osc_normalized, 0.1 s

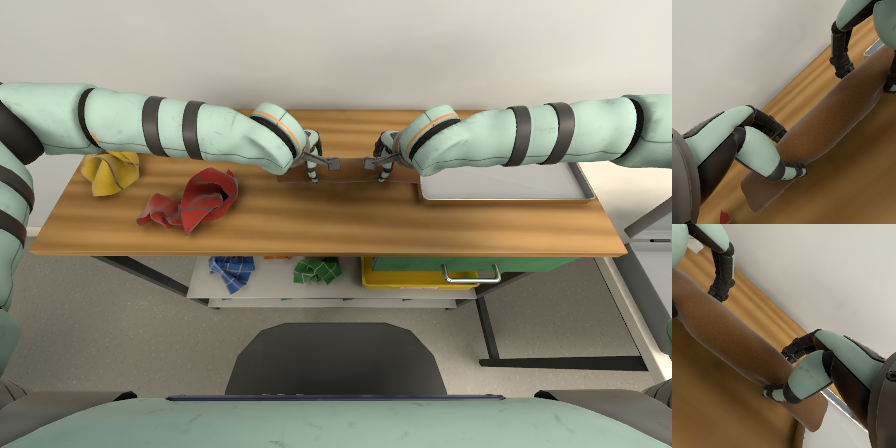R 485 -93 929, 2 14 -99, 100 2 3, 38, tips 13 14 105, 19 65 106, 4 65 106. L 487 40 930, 2 -14 -99, -100 8 -3, 39, tips 13 -11 105, 16 -62 105, 3 -62 106. Base. Head 0 55. Camera 128 0 1354, 47 0 -88, 0 -100 0

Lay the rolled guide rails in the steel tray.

[-0.029, -0.019, 0.009, 0.000, 0.000, 0.000, 0.41, 0.000, 0.000, 0.000, 0.000, 0.000, 0.000, 0.000, 0.000, 0.000, -0.027, -0.025, 0.010, 0.000, 0.000, 0.000, 0.40, 0.000, 0.000, 0.000, 0.000, 0.000, 0.000, 0.000, 0.000, 0.000, 0.000, 0.000, 0.000, 0.000, 0.000]
